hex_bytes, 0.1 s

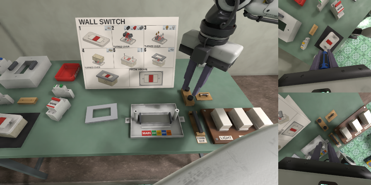R 169 310 297, 0 100 0, 69 0 -72, 26. L -526 307 233, 0 100 1, 71 0 -71, 25. Base. Head -25 48. Camera 457, 0 74 67, 100 0 0

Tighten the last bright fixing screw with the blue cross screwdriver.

800800800800800800CB48038038057FF7F4595FFF800800800800800
